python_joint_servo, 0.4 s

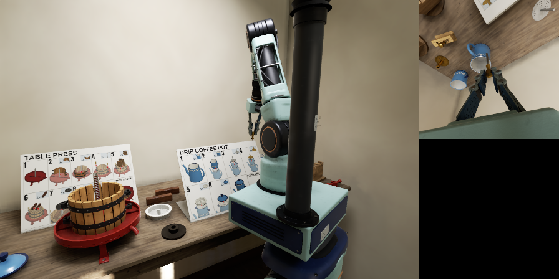R joints 23 23 -31 97 22 46 -27, 435 -413 296, 27 -20 -94, 59 81 -1, 17. Torso joints 389. Base. Camera -274 579 481, 72 -67 -19, -68 -73 -1
arm.servo_j([0.407, 0.400, -0.535, 1.689, 0.390, 0.796, -0.479])
arm.gripper.move(0.017)
torso.move(0.389)
base.move(0.000, 0.000, 0.000)

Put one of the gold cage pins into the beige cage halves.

arm.servo_j([0.211, 0.390, -0.493, 1.682, 0.352, 0.804, -0.424])
arm.gripper.move(0.000)
